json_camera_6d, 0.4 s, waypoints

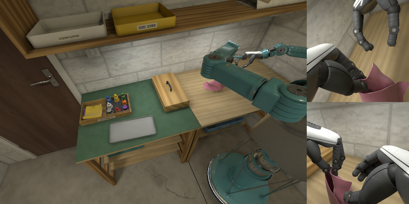R 611 -261 977, -62 72 31, -45 -65 61, 34, tips 15 22 125, 21 71 126, 4 71 125. L 528 -245 990, 14 68 72, -42 70 -58, 0, tips 14 -39 125, 21 -48 125, 5 -47 126. Base. Camera 1609, -6 -66 -75
{"right": {"position": [0.611, -0.261, 0.977], "rotation": [-0.636, -0.241, -0.733, -0.453, -0.652, 0.608], "gripper": 0.034, "thumb": [0.015, 0.022, 0.125], "index": [0.021, 0.071, 0.126], "middle": [0.004, 0.071, 0.125]}, "left": {"position": [0.528, -0.245, 0.990], "rotation": [0.897, 0.220, -0.383, -0.419, 0.696, -0.583], "gripper": 0.000, "thumb": [0.014, -0.039, 0.125], "index": [0.021, -0.048, 0.125], "middle": [0.005, -0.047, 0.126]}, "base": [0.000, 0.000, 0.000]}

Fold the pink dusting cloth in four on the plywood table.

{"right": {"position": [0.607, -0.260, 0.978], "rotation": [-0.644, -0.233, -0.728, -0.453, -0.651, 0.609], "gripper": 0.029, "thumb": [0.015, 0.028, 0.124], "index": [0.021, 0.067, 0.125], "middle": [0.004, 0.069, 0.125]}, "left": {"position": [0.528, -0.245, 0.990], "rotation": [0.898, 0.219, -0.382, -0.418, 0.696, -0.583], "gripper": 0.000, "thumb": [0.018, -0.066, 0.114], "index": [0.019, -0.031, 0.117], "middle": [0.005, -0.039, 0.121]}, "base": [0.000, 0.000, 0.000]}
